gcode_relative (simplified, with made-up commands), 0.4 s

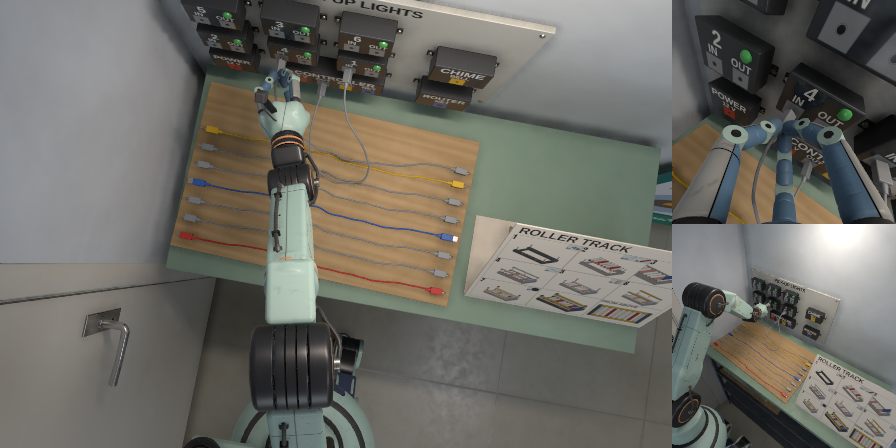R 689 177 1074, 89 28 -37, 24 -96 -16, 3, tips 0 -10 147, 6 4 144, -9 6 147. Base. Camera 347 27 2015, 8 -1 -100, 17 -98 2

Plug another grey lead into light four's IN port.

G91 G1 X1.7 Y-0.9 Z6.3 A0.0 B0.0 C0.0 S0.0
